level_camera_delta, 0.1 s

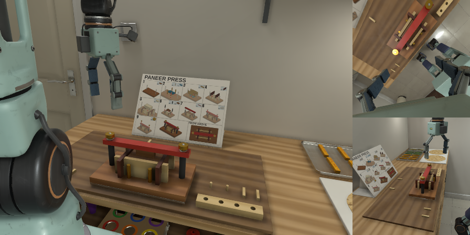R -185 181 588, 0 100 0, 62 0 -79, 138. Base. Camera 466, 1 35 94, 100 -3 0

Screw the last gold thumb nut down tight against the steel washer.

done
